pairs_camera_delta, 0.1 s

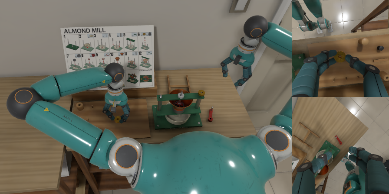R 353 -79 885, -2 64 77, 70 56 -44, 42, tips 0 -30 145, 12 29 147, -12 29 147. L -122 90 930, -4 76 65, -100 -8 4, 21, tips 0 20 145, 12 -17 146, -12 -17 146. Base. Camera 890, 2 -64 -77

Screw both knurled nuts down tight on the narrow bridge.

R: position x=-50 y=+3 z=+3 rotation rx=+0.4 ry=-6.3 rz=-7.2 grip=-1 thumb thumb_x=+0 thumb_y=+0 thumb_z=+0 index index_x=+0 index_y=+0 index_z=+0 middle middle_x=+0 middle_y=+0 middle_z=+0 | L: position x=+36 y=-36 z=-20 rotation rx=-0.2 ry=+0.0 rz=-0.1 grip=-15 thumb thumb_x=+0 thumb_y=-14 thumb_z=-5 index index_x=+0 index_y=+12 index_z=-4 middle middle_x=+0 middle_y=+12 middle_z=-4 | base forward=+0 left=+0 turn_left=+0.0
